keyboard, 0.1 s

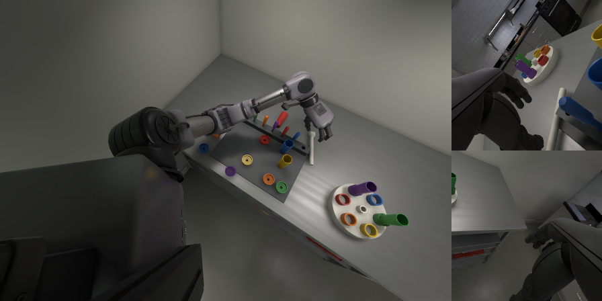R 380 391 -393, 0 100 0, 99 0 15, 96, tips 15 -12 123, 26 105 124, 5 106 125, -16 106 122, -40 102 103. L 376 566 330, 36 92 -12, -45 29 85, 53, tips 15 -13 125, 24 -81 126, 5 -81 125, -11 -40 66, -27 -38 59. Base. Head 81 66. Camera 1530, 0 91 41, 100 0 0

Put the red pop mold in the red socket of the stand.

L> a6 f2 w12 k1 q2 j3 x1
